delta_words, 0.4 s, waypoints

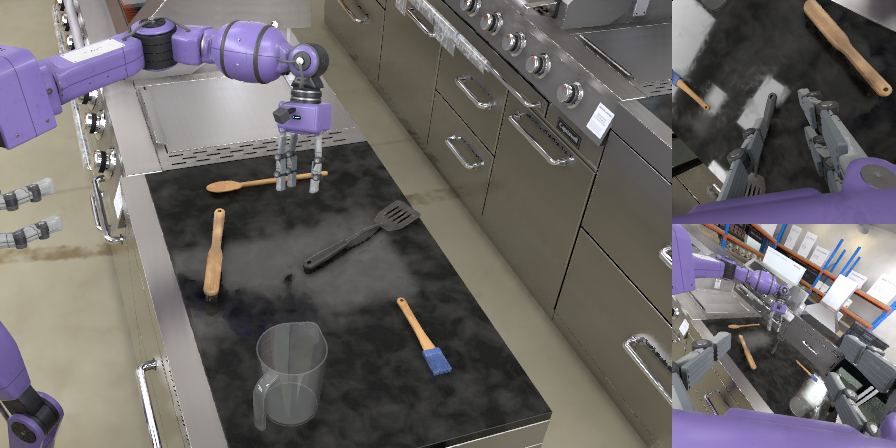R -399 745 970, 60 15 78, 79 -28 -55, 128. L -13 1026 1434, -2 91 -42, -92 15 37, 50. Camera 1190, 4 62 78, 100 -6 0

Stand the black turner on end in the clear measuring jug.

R right 0 tipaway 0 L right 44 down 64 near 36 tipaway 18 cw 17 tipright 5
